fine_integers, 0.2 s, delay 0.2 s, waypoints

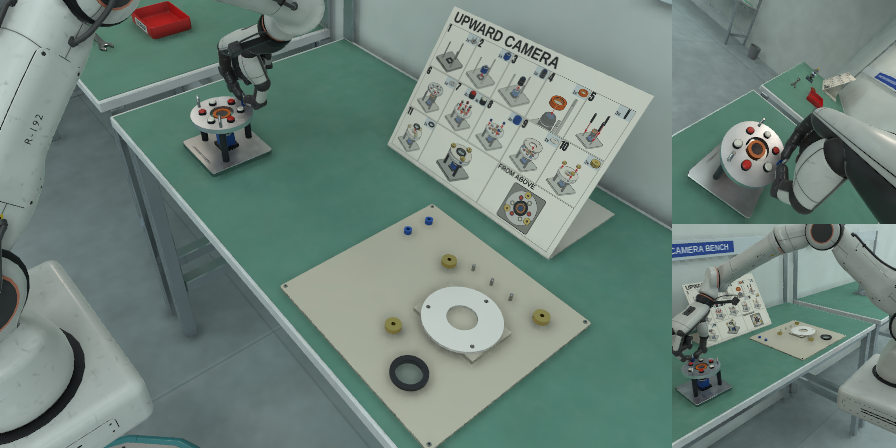R 650 352 91, 0 8 -100, -1 100 8, 0, tips 26 50 155, 26 80 157, 9 62 97, -14 58 86, -31 57 78. Camera 101 -565 720, 48 56 -68, 76 -65 0
64954,35181,9080,-177,31361,1257,22,2552,4959,15516,2621,8041,15736,908,6181,9684,-1399,5804,8625,-3056,5666,7813

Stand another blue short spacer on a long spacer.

64955,35182,12080,-108,31345,1316,1007,2494,4308,15467,2472,8892,15686,908,6127,10275,-1397,5599,9065,-2956,5466,8213
